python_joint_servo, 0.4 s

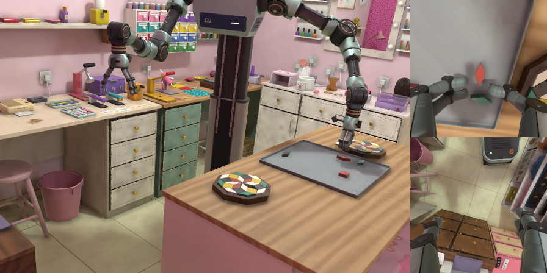R joints 29 7 85 7 -114 -91, 552 -282 242, 0 0 -100, 0 100 0, 126, tips 0 -75 146, 12 74 147, -12 74 147. L joints -43 68 73 83 -43 -36, 197 647 63, 1 1 -100, -97 23 0, 31, tips 0 24 129, 12 -23 131, -12 -23 131. Torso joints 931. Base. Camera 1933 637 629, -88 -33 -33, -37 92 8
right.servo_j([0.504, 0.121, 1.484, 0.116, -1.988, -1.584])
right.gripper.move(0.126)
right.move_thumb(0.000, -0.075, 0.146)
right.move_index(0.012, 0.074, 0.147)
right.move_middle(-0.012, 0.074, 0.147)
left.servo_j([-0.747, 1.181, 1.283, 1.454, -0.743, -0.626])
left.gripper.move(0.031)
left.move_thumb(0.000, 0.024, 0.129)
left.move_index(0.012, -0.023, 0.131)
left.move_middle(-0.012, -0.023, 0.131)
torso.move(0.931)
base.move(0.000, 0.000, 0.000)

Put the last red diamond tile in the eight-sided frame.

left.servo_j([-0.630, 1.073, 1.197, 1.366, -0.802, -0.688])
left.move_index(0.012, -0.024, 0.131)
left.move_middle(-0.012, -0.024, 0.131)
